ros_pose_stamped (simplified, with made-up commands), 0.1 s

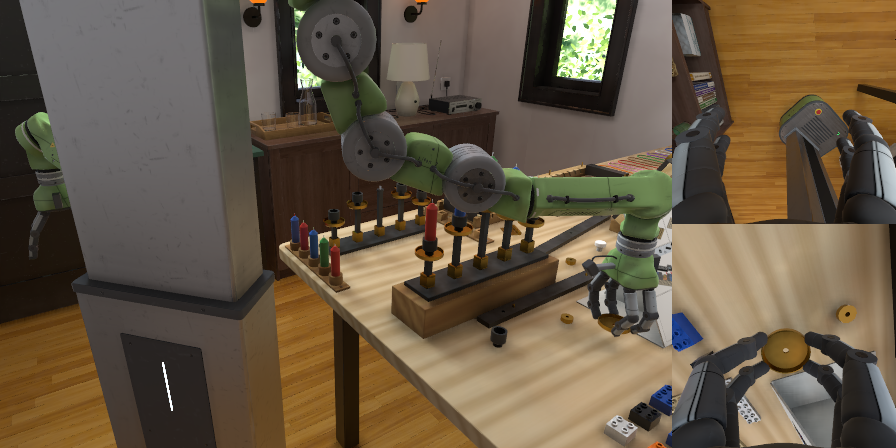R 236 -700 58, 0 -1 -100, 90 44 0, 39, tips 20 -25 146, 18 30 146, -18 30 146, -18 -25 146. L 128 462 129, 0 0 -100, 70 -71 0, 126, tips 18 74 147, 18 -74 147, -18 -74 147, -18 74 147. Base. Camera -651 -423 599, 88 27 -40, 29 -96 -2
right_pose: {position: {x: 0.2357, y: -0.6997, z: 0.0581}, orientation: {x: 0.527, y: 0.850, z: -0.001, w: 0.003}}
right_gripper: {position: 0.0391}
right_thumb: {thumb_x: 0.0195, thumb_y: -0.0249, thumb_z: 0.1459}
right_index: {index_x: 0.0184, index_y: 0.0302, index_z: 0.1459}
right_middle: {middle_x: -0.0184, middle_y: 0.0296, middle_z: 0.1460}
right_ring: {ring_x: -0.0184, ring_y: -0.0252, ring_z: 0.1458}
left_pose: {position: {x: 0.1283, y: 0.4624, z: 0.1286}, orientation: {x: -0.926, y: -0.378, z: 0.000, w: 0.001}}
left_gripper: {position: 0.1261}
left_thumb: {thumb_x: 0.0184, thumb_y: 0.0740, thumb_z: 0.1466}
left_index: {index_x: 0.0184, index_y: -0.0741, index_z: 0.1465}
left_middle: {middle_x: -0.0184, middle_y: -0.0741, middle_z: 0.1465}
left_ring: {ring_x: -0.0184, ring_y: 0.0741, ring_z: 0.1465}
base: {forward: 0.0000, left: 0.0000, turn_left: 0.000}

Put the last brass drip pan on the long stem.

right_pose: {position: {x: 0.2477, y: -0.6727, z: 0.1154}, orientation: {x: 0.514, y: 0.858, z: -0.001, w: 0.003}}
right_gripper: {position: 0.0244}
right_thumb: {thumb_x: 0.0184, thumb_y: -0.0006, thumb_z: 0.1357}
right_index: {index_x: 0.0184, index_y: -0.0059, index_z: 0.1315}
right_middle: {middle_x: -0.0184, middle_y: -0.0074, middle_z: 0.1307}
right_ring: {ring_x: -0.0184, ring_y: 0.0091, ring_z: 0.1304}
left_pose: {position: {x: 0.1281, y: 0.4631, z: 0.1281}, orientation: {x: -0.926, y: -0.378, z: 0.001, w: 0.000}}
